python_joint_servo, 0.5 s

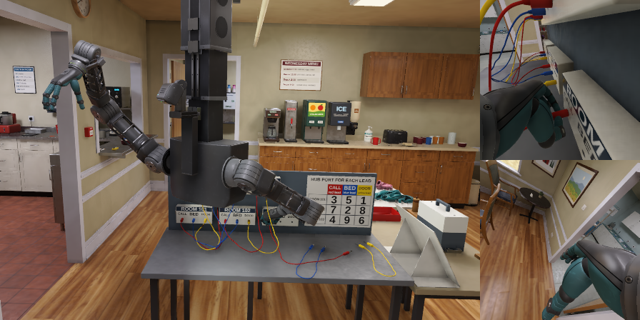R joints 152 44 -101 81 -74 99 -143, 471 -252 739, 0 0 -100, 100 0 0, 96, tips 15 -12 123, 21 106 124, 4 106 125, -13 107 122. L joints -49 37 -111 82 -102 -55 110, -484 71 76, -41 -27 -87, -56 83 0, 1, tips 15 -36 105, 18 -60 108, 7 -45 62, -10 -43 55. Torso joints 412. Base. Camera 1198 952 812, -82 -53 -19, -55 84 3
right.servo_j([2.646, 0.763, -1.768, 1.412, -1.283, 1.721, -2.501])
right.gripper.move(0.096)
right.move_thumb(0.015, -0.012, 0.123)
right.move_index(0.021, 0.106, 0.124)
right.move_middle(0.004, 0.106, 0.125)
right.move_ring(-0.013, 0.107, 0.122)
left.servo_j([-0.863, 0.653, -1.937, 1.423, -1.781, -0.962, 1.928])
left.gripper.move(0.001)
left.move_thumb(0.015, -0.036, 0.105)
left.move_index(0.018, -0.060, 0.108)
left.move_middle(0.007, -0.045, 0.062)
left.move_ring(-0.010, -0.043, 0.055)
torso.move(0.412)
base.move(0.000, 0.000, 0.000)

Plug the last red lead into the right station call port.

left.servo_j([-0.858, 0.658, -1.936, 1.429, -1.777, -0.956, 1.924])
left.gripper.move(0.009)
left.move_thumb(0.015, -0.031, 0.106)
left.move_index(0.018, -0.065, 0.108)
left.move_middle(0.007, -0.044, 0.065)
left.move_ring(-0.010, -0.042, 0.058)
